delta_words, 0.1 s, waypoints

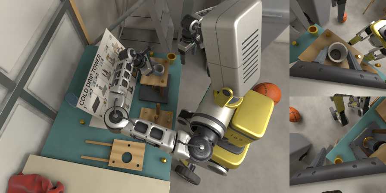R 200 781 628, 12 98 -12, -71 0 -70, 76. L 32 764 547, 64 74 18, 27 0 -96, 59. Base. Camera 971, -4 89 45, 100 5 0

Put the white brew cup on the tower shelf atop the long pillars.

R right 1 down 1 near 1 tipnear 1 cw 1 L down 1 open 17 B499500500
